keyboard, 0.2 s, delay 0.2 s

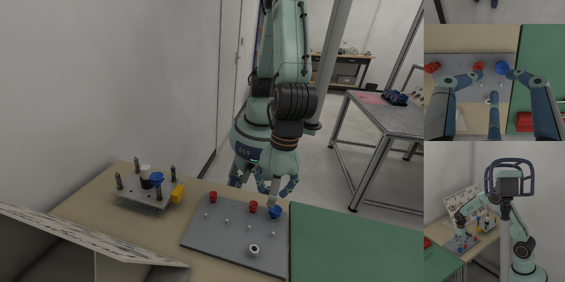R 165 376 403, -1 100 0, 66 0 -75, 46, tips 0 -31 146, 27 15 147, -27 15 147. Base. Camera 469, 1 48 88, 100 -2 0

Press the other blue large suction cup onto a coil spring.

> d3 f8
